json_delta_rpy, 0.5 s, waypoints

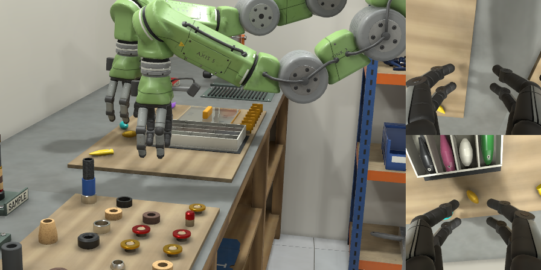R 665 -31 868, 6 -1 -100, 20 98 0, 46, tips 18 -31 146, 18 31 147, -18 32 147, -18 -31 147. L 544 236 870, 0 0 -100, 0 100 0, 63, tips 18 40 146, 18 -40 146, -18 -39 146, -18 39 146. Base. Camera 320 1562 1262, 9 -96 -26, -99 -10 3

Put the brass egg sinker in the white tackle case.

{"right": {"position": {"x": -4.5, "y": -11.3, "z": -0.9}, "rotation": {"roll": -0.1, "pitch": 0.1, "yaw": -43.7}, "thumb": {"thumb_x": 0.0, "thumb_y": 0.5, "thumb_z": 0.0}, "index": {"index_x": 0.0, "index_y": -0.5, "index_z": -0.1}, "middle": {"middle_x": 0.0, "middle_y": -0.7, "middle_z": -0.1}, "ring": {"ring_x": 0.0, "ring_y": 0.3, "ring_z": -0.3}}, "left": {"position": {"x": 0.0, "y": 0.1, "z": 0.0}, "thumb": {"thumb_x": 0.0, "thumb_y": 0.9, "thumb_z": -0.2}, "index": {"index_x": 0.0, "index_y": -0.2, "index_z": 0.0}, "middle": {"middle_x": 0.0, "middle_y": -0.1, "middle_z": -0.1}, "ring": {"ring_x": 0.0, "ring_y": 0.1, "ring_z": -0.1}}}
